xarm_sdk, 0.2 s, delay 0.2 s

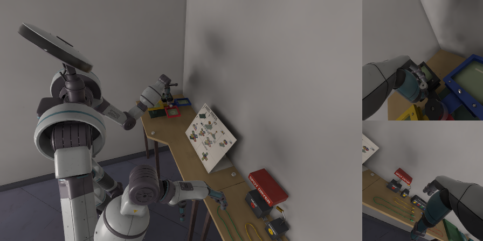R 395 -574 386, 27 -26 -93, 95 -11 30, 119, tips 21 -14 152, 30 130 154, 6 130 155. L 643 603 117, -1 0 -100, -28 -96 0, 17, tips 22 -38 153, 34 -77 155, 9 -74 154. Base. Camera 200 -827 1019, 30 72 -62, 93 -36 3
right.set_servo_cartesian([395.3, -574.2, 385.9, 161.9, 12.6, 79.6])
right.set_gripper_position(850)
right.move_thumb(21.3, -13.6, 151.9)
right.move_index(29.9, 129.6, 153.6)
right.move_middle(5.7, 130.3, 154.5)
left.set_servo_cartesian([643.0, 602.8, 116.6, -179.9, 0.5, -16.0])
left.set_gripper_position(121)
left.move_thumb(21.6, -38.3, 152.9)
left.move_index(33.9, -77.2, 154.6)
left.move_middle(9.2, -74.3, 154.3)
base.move(0.0, 0.0, 0.0)

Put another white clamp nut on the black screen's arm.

right.set_servo_cartesian([395.6, -573.8, 385.8, 162.0, 12.6, 79.6])
right.move_thumb(21.2, -13.5, 151.9)
right.move_index(30.0, 129.5, 153.6)
right.move_middle(5.7, 130.2, 154.5)
left.set_servo_cartesian([642.9, 602.8, 112.2, -180.0, 0.5, -16.0])
left.set_gripper_position(9)
left.move_thumb(23.3, -52.4, 148.9)
left.move_index(31.9, -67.8, 151.6)
left.move_middle(9.2, -70.1, 153.2)
base.move(-0.2, 0.0, 0.0)
